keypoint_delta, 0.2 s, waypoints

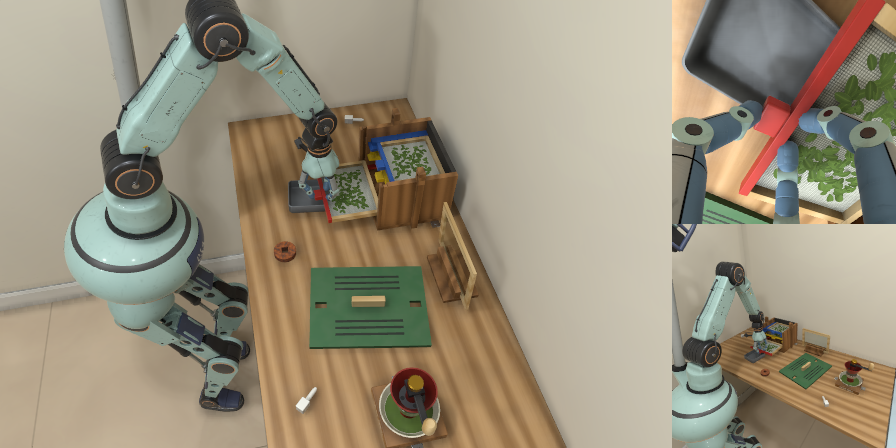R -44 1099 1011, 2 100 -2, 98 -2 18, 30, tips 0 -27 150, 16 13 147, -17 14 147. Base. Camera 1164, -1 77 63, 100 1 0

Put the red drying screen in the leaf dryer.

R529503504513500506483500502t500518494i495485495m500491499 B500500500
